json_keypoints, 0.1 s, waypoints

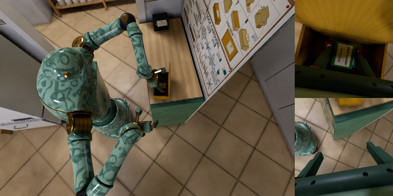R 426 -254 141, 29 35 -89, 96 -12 27, 110. L 556 3 49, 50 -9 -86, -18 -98 0, 59. Base. Camera 469 -402 911, -2 35 -93, 99 -12 -7
{"right": {"points": [390.6, -296.5, 248.0, 363.7, -246.4, 124.0, 487.8, -261.9, 158.8]}, "left": {"points": [496.3, 13.9, 153.0, 548.5, -36.0, 49.4, 563.0, 41.6, 49.4]}, "base": [0.0, 0.0, 0.000]}

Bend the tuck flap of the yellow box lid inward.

{"right": {"points": [443.2, -267.2, 256.0, 424.8, -213.2, 140.1, 517.7, -226.6, 158.6]}, "left": {"points": [491.3, 26.1, 208.1, 543.4, -21.3, 104.0, 557.0, 52.5, 104.2]}, "base": [0.2, 0.2, 0.000]}
